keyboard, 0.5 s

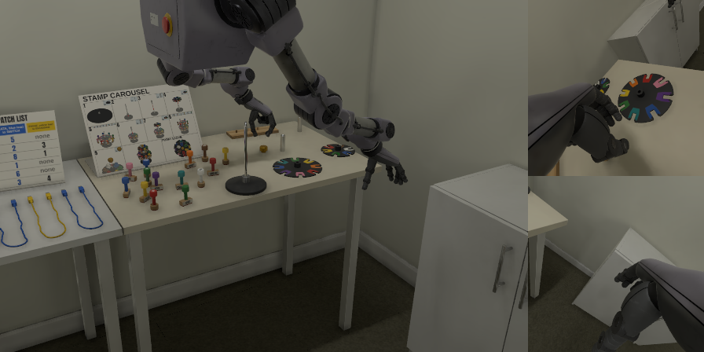R 371 718 1572, 0 100 0, 87 0 49, 96, tips 15 -12 123, 26 105 124, 5 106 125, -16 106 122, -40 102 103. L -3 689 1945, 0 100 0, -99 0 -16, 30, tips 15 -24 124, 23 -70 125, 5 -69 125, -11 -40 66, -27 -37 60. Base. Camera 1608, 0 41 91, 100 -1 0

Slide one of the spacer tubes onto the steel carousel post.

B 31 16 0.0
